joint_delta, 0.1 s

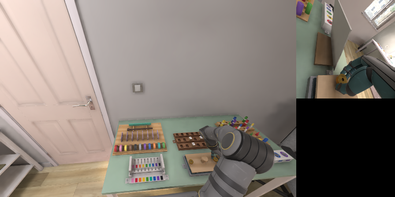R joints 57 33 26 109 122 -65 -43, 315 -309 61, 0 0 -100, -69 -72 0, 19, tips 12 22 105, 19 54 105, 4 53 105. Torso joints 510. Base. Camera 29 150 724, 84 -8 -53, -9 -100 0

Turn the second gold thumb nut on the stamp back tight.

R497507498488512487511485t502520494i499490497m500494498 B500500500
